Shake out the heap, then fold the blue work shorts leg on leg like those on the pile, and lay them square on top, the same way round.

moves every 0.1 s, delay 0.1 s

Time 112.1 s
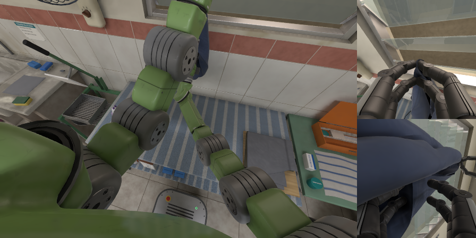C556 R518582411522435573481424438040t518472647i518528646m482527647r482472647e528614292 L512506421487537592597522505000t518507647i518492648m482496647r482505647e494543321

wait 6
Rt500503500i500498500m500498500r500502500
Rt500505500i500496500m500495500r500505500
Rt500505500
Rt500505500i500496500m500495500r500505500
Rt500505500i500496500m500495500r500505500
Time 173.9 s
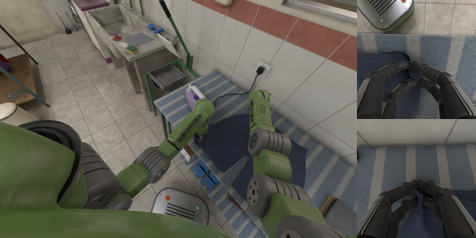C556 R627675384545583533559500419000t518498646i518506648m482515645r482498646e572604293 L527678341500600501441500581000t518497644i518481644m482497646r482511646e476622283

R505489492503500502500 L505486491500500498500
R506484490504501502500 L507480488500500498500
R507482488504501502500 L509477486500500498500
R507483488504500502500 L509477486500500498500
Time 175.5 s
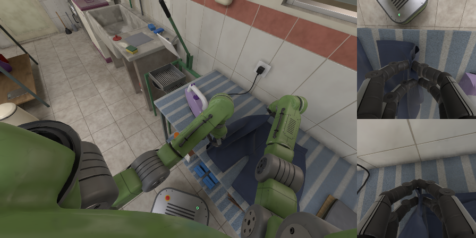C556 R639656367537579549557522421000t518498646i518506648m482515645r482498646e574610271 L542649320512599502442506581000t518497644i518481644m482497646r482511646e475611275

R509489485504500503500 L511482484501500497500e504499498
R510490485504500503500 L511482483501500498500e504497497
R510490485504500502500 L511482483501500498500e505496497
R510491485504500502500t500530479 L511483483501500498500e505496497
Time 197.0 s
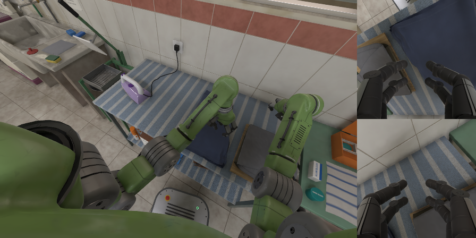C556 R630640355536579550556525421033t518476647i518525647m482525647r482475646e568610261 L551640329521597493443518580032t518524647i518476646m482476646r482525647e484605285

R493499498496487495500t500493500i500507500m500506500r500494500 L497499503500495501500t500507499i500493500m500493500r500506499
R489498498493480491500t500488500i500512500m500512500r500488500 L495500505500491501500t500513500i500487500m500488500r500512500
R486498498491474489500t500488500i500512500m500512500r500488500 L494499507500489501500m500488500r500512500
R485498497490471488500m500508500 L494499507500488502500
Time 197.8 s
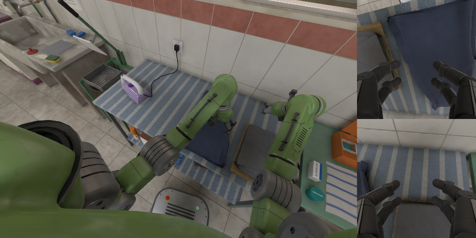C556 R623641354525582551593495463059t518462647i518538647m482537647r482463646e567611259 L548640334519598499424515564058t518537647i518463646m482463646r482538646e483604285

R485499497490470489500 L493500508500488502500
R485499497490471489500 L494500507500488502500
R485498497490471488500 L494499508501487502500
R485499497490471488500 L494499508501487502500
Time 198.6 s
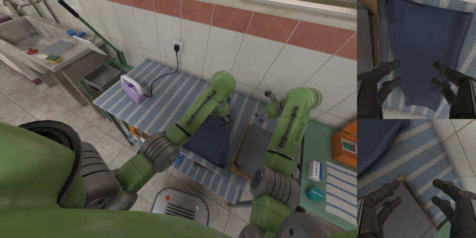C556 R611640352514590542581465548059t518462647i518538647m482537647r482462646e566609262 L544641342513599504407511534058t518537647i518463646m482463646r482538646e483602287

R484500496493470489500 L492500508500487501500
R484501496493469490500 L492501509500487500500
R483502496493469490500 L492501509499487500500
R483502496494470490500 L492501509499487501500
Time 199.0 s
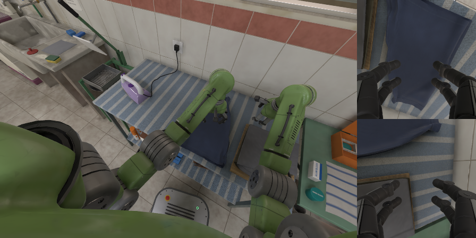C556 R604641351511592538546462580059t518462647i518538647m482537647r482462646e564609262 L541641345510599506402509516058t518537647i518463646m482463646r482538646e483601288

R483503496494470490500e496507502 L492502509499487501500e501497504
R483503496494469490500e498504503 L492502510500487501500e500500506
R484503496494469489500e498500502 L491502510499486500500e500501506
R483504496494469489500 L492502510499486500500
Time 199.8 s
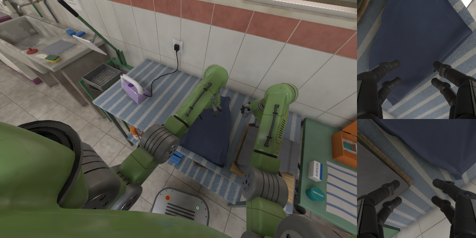C556 R591644348510595529458477588059t518462647i518538647m482537647r482462646e560612262 L535643354506600506403507477058t518537647i518463646m482463646r482538646e483599293

R484505496493469490500 L493503508499487500500
R485504497494469491500 L494504507499487500500
R486505496495469493500 L494504507499488500500
R486505496495468494500 L494504507499488501500
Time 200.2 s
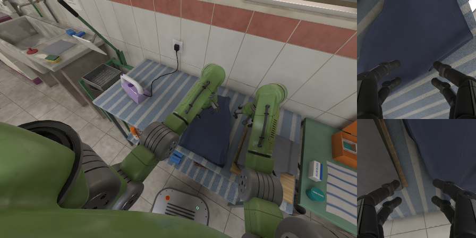C556 R585646347511596525421493561059t518462647i518538647m482537647r482462646e558614262 L533645357504600506409506459058t518537647i518463646m482463646r482538646e483598295

R486506496495468495500 L494505506499488501500
R486506497495468495500 L495506506499489500500
R486506497495468495500 L495506506499489500500
R486505497495468495500 L494507506499488500500
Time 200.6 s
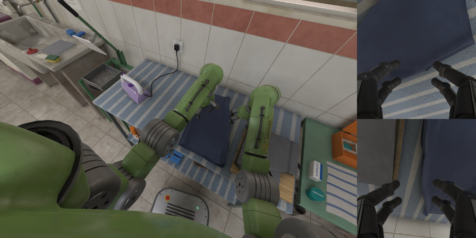C556 R579649346508597522402503521059t518462647i518538647m482537647r482462646e556615262 L531647361502600504417504445058t518537647i518463646m482463646r482538646e483597297

R486506497495468495500 L494507506499488500500
R486507497495468495500 L495508506499489500500
R487507497495468495500 L495508505499489500500
R488507497495468495500 L496508505499488500500
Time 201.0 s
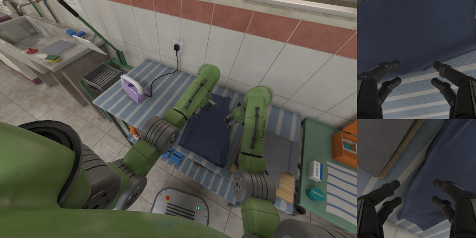C556 R574652345506598518404510475059t518462647i518538647m482537647r482462646e555617262 L529651363501600503427502432058t518537647i518463646m482463646r482538646e483597299

R487507497495468495500 L495509505499488500500
R487508497495468495500 L495510505499489500500
R488508497495469495500 L496509504499489500500
R490507497496474496500 L497508503499491500500
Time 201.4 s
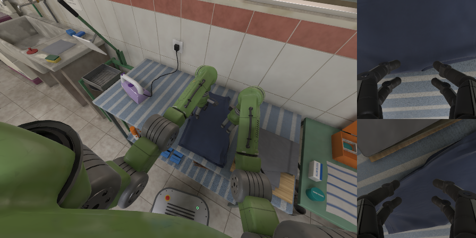C556 R569655344505599514426513434059t518462647i518538647m482537647r482462646e554619263 L527655366501600501439501420058t518537647i518463646m482463646r482538646e483597301

R493504498497481497500 L498505502500493500500
R496502498498490498500 L498502501
hold
L499500499500500500500
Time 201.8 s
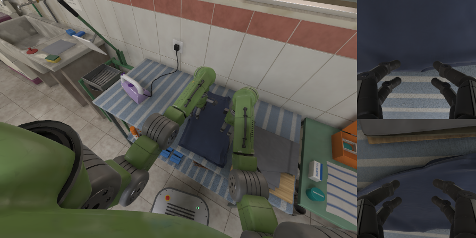C556 R566657343507599510448512415059t518462647i518538647m482537647r482462646e552620264 L527657367500600500448500415058t518537647i518463646m482463646r482538646e483597302

L500499499
hold
R499500499 L500500499
R499505499499500501500 L500505498
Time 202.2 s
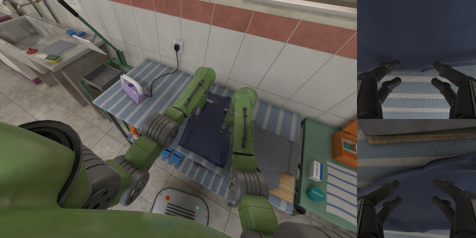C556 R566657343507599510448512415059t518462647i518538647m482537647r482462646e552620264 L527657367500600500448500415058t518537647i518463646m482463646r482538646e484597303

R499511500498499502500 L500511498
R500518500497500502500 L500518498
R500524500496500502500 L501524498
R499527500496500503500 L501527498
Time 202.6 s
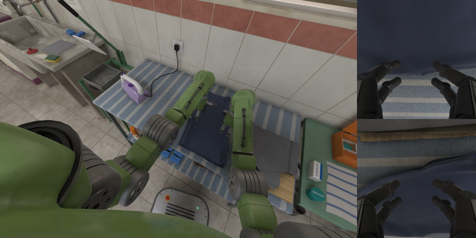C556 R566663343504600507448508415059t518462647i518538647m482537647r482462646e553621265 L527663367500600500448500415058t518537647i518463646m482463646r482538646e484599303

R499526500496500503500 L501526498
R499522500497500503500 L501521498
R500515500498500502500 L500515498
R500507499 L500507499
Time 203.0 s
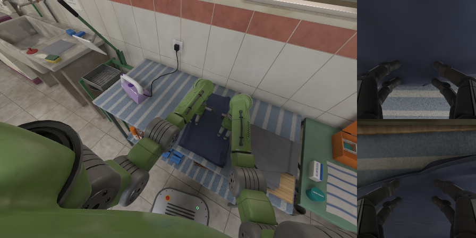C556 R565673343500600501448501415059t518462647i518538647m482537647r482462646e554623267 L528673366500600500448500415058t518537647i518463646m482463646r482538646e484603302

hold
R499499498500500500500
hold
R499500499 L499500499
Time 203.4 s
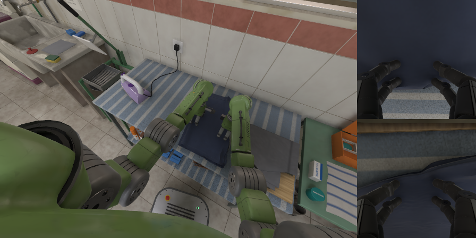C556 R566674343500600500448500414059t518462647i518538647m482537647r482462646e554623267 L528674366500600500448500415058t518537647i518463646m482463646r482538646e484604303

R500501500 L499501499
R500503500 L499503499
R500503499 L500503499
R499504498 L500503499
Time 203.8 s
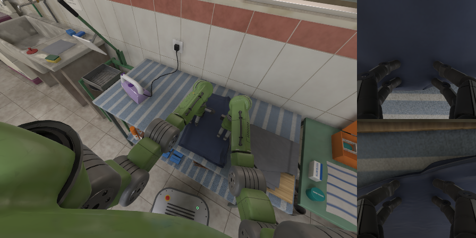C556 R566675343500600500448500415059t518462647i518538647m482537647r482462646e554623267 L527675366500600500448500415058t518537647i518463646m482463646r482538646e484605302

R499504499 L499503499
R499504499t500500499 L499504499
hold
hold
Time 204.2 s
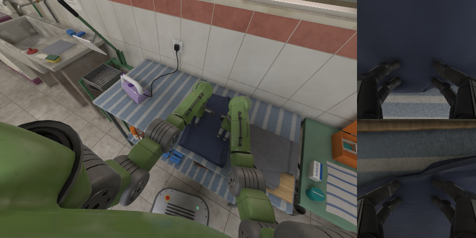C556 R566676344500600501448500415059t518462647i518538647m482537647r482462646e554624268 L528677367500600500448500415058t518537647i518463646m482462646r482538646e484605303

Rm500501500
hold
Lt500501500
Rt501500501 L499502499m500500501
Rm500501500 Li500499501
R499503499 L499503499
hold
Rr500500501 Li500499500r500500501
hold
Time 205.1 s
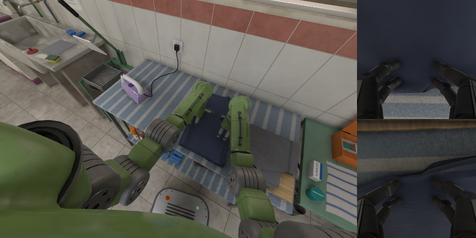C556 R566676344500600501448500414059t519462647i518538647m482537646r482462646e554624268 L528677367500600500448501415059t518538647i518463647m482463647r482538646e484605303

Rt499500500i500501500m500502500 Lm500499500
Lt501501500i500498500
hold
Rt500505500i500495500m500496500r500505500 Lt500495500i500505500m500505500r500495500
Rm500495500
L499504499r500495500
Rt500505499i500495500m500495500r500506499 Lt500495500i500505500m500505500r500495500
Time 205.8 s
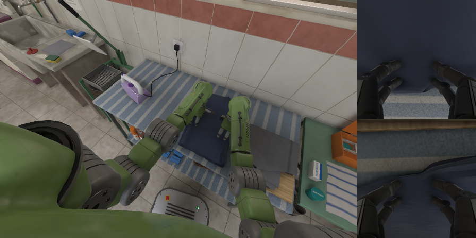C556 R566676344500600501448501415055t519466647i518536647m482536646r482464647e554624268 L528677367500600500448500415053t519535647i518465647m482465647r482537647e484605303

Rt500506499i500495500m500495500 Lt500495500i500505500m500505500r500495500
R500504499t500505500 Lt500495500i500505500m500505500
Rt500504500i500495500m500495500r500505500 L499503499t500495500i500505500m500505500r500494500
R500503499t500504500m500495500 Lt500495500i500505500m500505500
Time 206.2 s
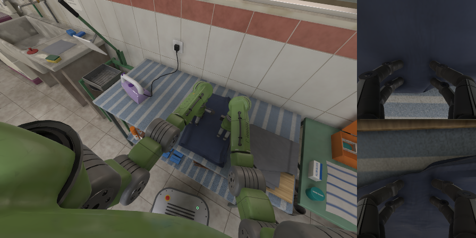C556 R566676344500600501448500414048t519471646i518535647m482533646r482468646e554624268 L528677367500600500448500415046t519531647i518469647m482467647r482535647e485605304

Rt500505500r500504500 L499504499t500495500i500505500m500506500
Rt500505500i500495500m500495500r500505500 Lt500494500i500505500r500494500
Rt500505500i500495500m500495500 Lt500494500i500506500m500506500
Rt500505500i500495500m500495500r500505500 Lt500494500i500506500m500506500
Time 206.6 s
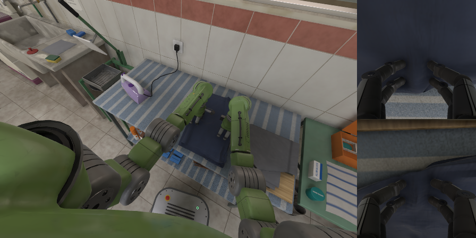C556 R566676344500600501448500414042t519475647i518533647m482530647r482471646e554624268 L528677367500600500448500415037t519526647i518473647m482471647r482533647e485605304

Rt500505500i500495500m500495500r500505500 Lt500494500i500506500r500494500
Rt500505500i500495500m500495500r500505500 Lt500494499i500506499m500506499r500494499
Rt500506500i500495500m500495500r500505500 Lt500493499i500507499m500507499r500494499
Rt500506500i500495500m500494500r500505500 Lt500494499i500506499r500494499
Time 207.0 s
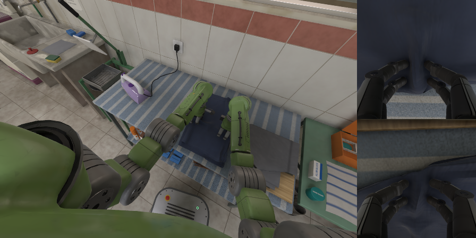C556 R566676344499600501448500414035t519479647i518531647m482527647r482475647e554624268 L528677367500600500448500415026t519520647i518478647m482474647r482528647e485605304

Rt500506500i500495500r500505500 L499503498t500495500i500506500r500495500
Rt500506500i500494500m500494500r500505500 L499503498t500495500i500505500m500506500r500495500
Rt500507500m500494500r500505500 L499504498t500495500i500505500r500495500
Rt500507499i500494500m500494500r500505500 Lt500494500i500507500m500506500r500495500
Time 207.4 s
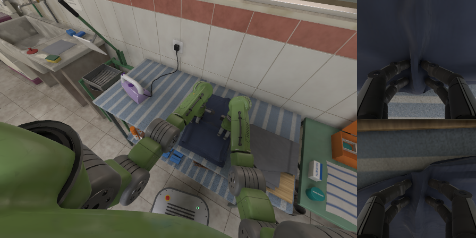C556 R566676344500600501448500414028t519484648i518528647m482524647r482479647e554624268 L528677367501600500448501415017t519515647i518481647m482477647r482524647e484605303

Rt500508499i500494500m500493500r500505500 Lt500494500m500506500r500495500
Rt500507499i500494500m500493499r500505500 Lt500494500i500507499m500507499r500495500
R500503498t500507499i500494499m500492499r500506500 Lt500493499i500504499m500507499r500494500
Rt500506500i500493500m500498499r500506500 Lt500493499m500508499r500494500
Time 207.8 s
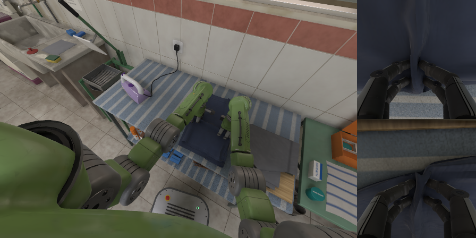C556 R566676344499600501448500414017t519491647i518524647m482521648r482484647e554624268 L528677367501600501448501415010t519510648i518484648m482480647r482520647e485605304

Rt500506500r500506500 Lt500498499i500502499r500494500
Rt500506499i500494499r500506499 Lm500506500r500494500
R500504499i500493499r500506499 L499504499m500506499r500493499
Rt500504499i500497499r500506500 Lm500507499r500493499
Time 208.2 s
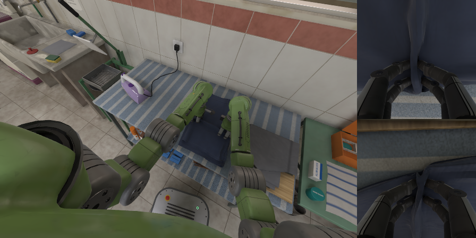C556 R566676344500600501448500414009t519497647i518521647m482520647r482490647e554624268 L528677367501600500448501415007t518508647i518485647m482485647r482517648e484605304

Rr500505500 Lm500507499r500498499
Rr500505500 Lm500504499
Ri500498499r500507499 Lt500489495i500517493m500516493r500483493
Lt500478488i500532483m500531482r500467483
Rt500505497i500491497m500492497r500508496 Lt500470480i500542471m500541470r500457471
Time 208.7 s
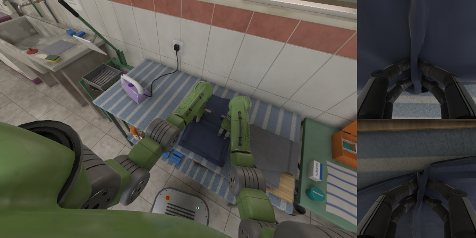C556 R566676344500600501448500415008t519498647i518522647m482520647r482493648e554624268 L528677367500600500448501415005t518508647i518487647m482489647r482514647e485605303

Rt500517491i500474490m500475490r500523486 Li500540473m500538473r500461473
R499504498t500526482i500460479m500462479r500535474 L498504498m500538473
Rt500528480i500457474m500461476r500537470 L499505498
R500504499
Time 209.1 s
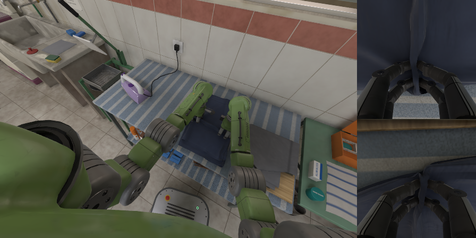C556 R566676344500600501448500415001t519502645i518519646m482515645r482498645e554624268 L528677367501600500448501415001t518506646i518489645m482492645r482509645e484605303

Ri500458475
hold
hold
hold
hold
R500505499
hold
R500504498
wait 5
Rt500522484i500461478m500465480r500533475 Lt500475484i500535477m500534476r500466477
Rt500500495i500480491m500484492r500510491 Lt500495495i500515492m500514492r500486492
Rt500473502i500507500m500511501r500478501 Lt500521501i500486501m500484501r500516501
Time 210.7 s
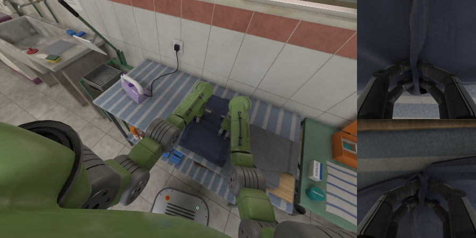C556 R566677344500600501448500415000t519503645i518519646m482515645r482499645e554624268 L528677367501600500448501415001t518506646i518489645m482491645r482509645e485605304

Rt500460502i500519501m500523502r500464502 Lt500532501i500473502m500471502r500529502
Rt500460502i500525502m500529503r500460502 Lt500534501i500467502m500467501r500533502
R500503499t500466500i500525502m500528502r500464500 Lt500529500i500470500m500469500r500530500
Rt500478498i500520500m500521500r500473498 Lt500519499i500478499m500476499r500523499
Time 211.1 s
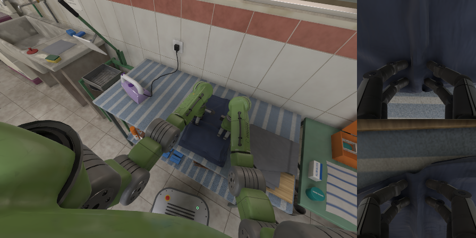C556 R566677344500600501448501415042t519470646i518529646m482529646r482474646e554624268 L528677367501600500448501415043t518531646i518471646m482473646r482528646e485605304

Rt500487498i500516500m500516499r500481498 Lt500512499i500484499m500483499r500517499
Rt500503500i500498500m500497500r500504500 L498504499t500498501i500504501m500504501r500496501
Rt500521500i500478497m500476497r500528498 Lt500482500i500526498m500526498r500474498
Rt500534497i500461490m500458490r500546492 Lt500468495i500543490m500544490r500457490
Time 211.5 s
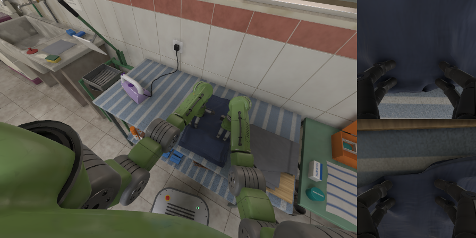C556 R566677344499600501448500415074t519450644i518540645m482543645r482451644e554624268 L528677367500600500448500415076t518547645i518455645m482455645r482545645e484605303

Rt500537492i500453482m500451482r500550484 Lt500463490i500549482m500549482r500451482
Rt500525493i500468487m500467487r500534488 Lt500473492i500533487m500533487r500467487
Rt500512498i500488498m500488498r500513498 Lt500488498i500511498m500512498r500488498
R499501498t500502502i500502506m500497503r500504502 L499501498t500499503i500498505m500504503r500496503
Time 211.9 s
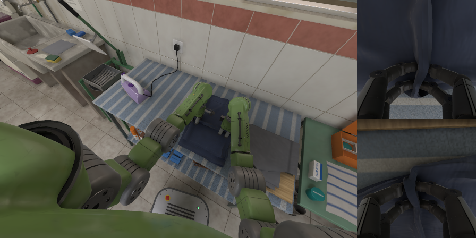C556 R566678344499600500448500414001t518485641i518502635m482508638r482490639e554624267 L528678367500600500448500415002t518514640i518496636m482491638r482509638e484606303

R499503498t500499503i500505507m500500504r500501503 L499502498t500502503i500495505m500500503r500499503
Rr500500502 Lt500502502i500495504m500500502r500499502
Rt500500501i500503503m500500502r500501502 Lt500501502i500497503m500500502r500499502
Rt500500502i500502503m500501502r500500502 L500505499t500502502i500497503m500498503r500500502
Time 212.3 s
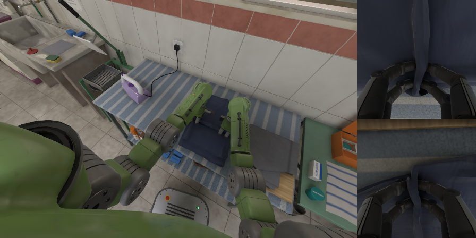C556 R566677344500600501448501414005t519484644i518506642m482509643r482490643e554624268 L528678367500600500448501415006t518514643i518492642m482491642r482510643e485606304

Rt500498502i500503502m500502502r500498502 Li500497503m500497503r500501502
Ri500504502m500502502r500497502 L499504498t500503502i500496502
R500504499 Lm500496502r500502501
Ri500504502m500503502 L499504499i500496502
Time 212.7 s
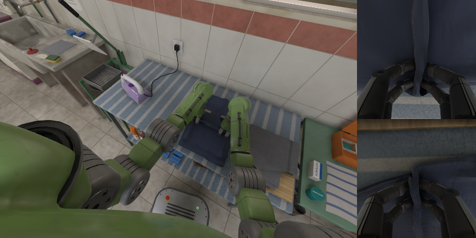C556 R566677344500600501448501414005t519485644i518507644m482509644r482490644e554624268 L528677367500600500448501415007t518514644i518491644m482490644r482510645e485606304

Rt500497502r500497502 Lm500497502
R499504498 Lt500503502
R499503498r500497502 L499503498m500497502r500502502
hold
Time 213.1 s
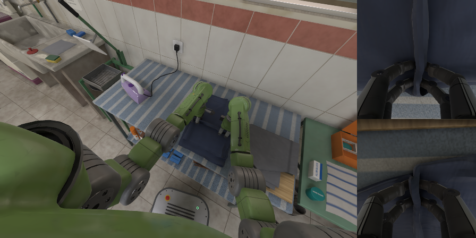C556 R566677344500600501448501414007t519485645i518508644m482510645r482489645e554624268 L528677367501600500448501415009t518514645i518489645m482489645r482511645e485605304

Lm500498501
Lt500502501r500501501
Li500498501
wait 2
Rt500493502i500509503m500508503r500492502 Lt500507502i500492502m500493502r500507502
Rt500483502i500521503m500521503r500480502 Lt500518502i500480502m500481502r500520502
Rt500476502i500530502m500529502r500472502 Lt500525501i500472501m500472501r500529501
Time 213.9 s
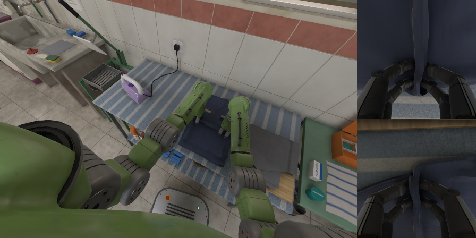C556 R566677344500600501448501415011t519483646i518510645m482511645r482487645e554624268 L528677367501600500448501415012t518516646i518487646m482488645r482512646e485605304

Rt500477501i500530501m500529501r500473501 Lt500524500i500473500m500472500r500529500
Rt500482499i500527499m500526499r500476499 Lt500520499i500477499m500476499r500525499
Rt500488499i500523499m500521499r500481499 Lt500514499i500482499m500481499r500520499
Rt500492499i500518499m500517499r500485499 Lt500509500m500485500r500515499
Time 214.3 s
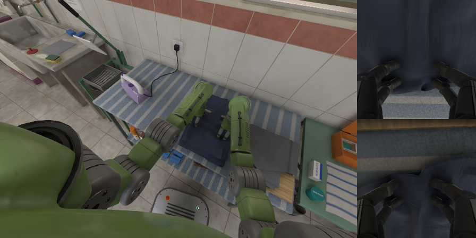C556 R566677344500600501448501415063t519458647i518537646m482538646r482461646e554624268 L528677367500600500448501415065t518542646i518460646m482462646r482538646e485605304

Ri500514499m500512499 Li500490500r500512499
Rt500503500i500496501m500496501r500505501 L499503499t500497501i500504501m500504501r500497501
R500502498t500516499i500476498m500476498r500523498 L499502499t500485500i500520499m500521499r500480499
Rt500528496i500459492m500459492r500539492 L499502498t500474496i500537493m500537493r500464493
